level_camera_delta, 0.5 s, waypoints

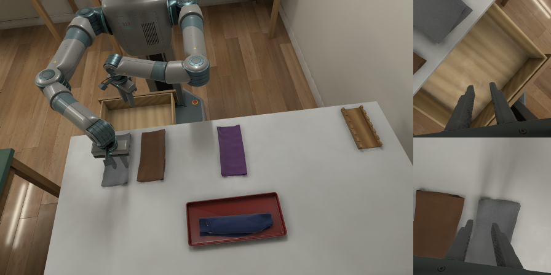R -421 982 457, -9 100 -1, -99 -9 -9, 38. L -442 990 805, -10 99 5, -82 -11 56, 32. Base. Camera 1934, -5 86 51, 100 6 0

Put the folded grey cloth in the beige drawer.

R504515487499500507500 L507508375501442508500 B500500500
